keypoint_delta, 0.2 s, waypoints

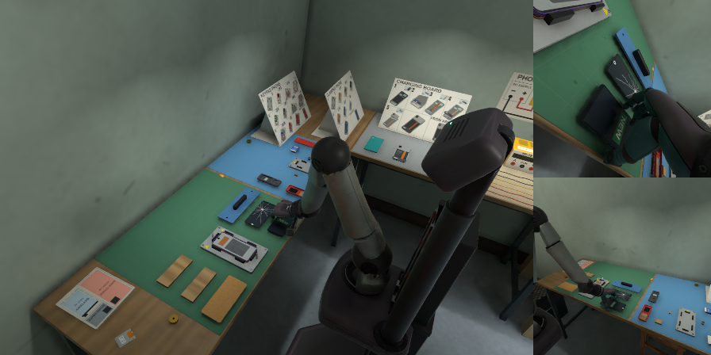R 119 998 983, 17 92 34, -87 -2 49, 56, tips 15 -2 124, 15 95 125, 6 43 74, -10 41 66, -22 39 59. Base. Camera 1012, 3 62 79, 100 -5 0

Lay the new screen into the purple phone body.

R500500500496500502504500497t500505500i500495500m500500500r500500500l500500499 B500500500
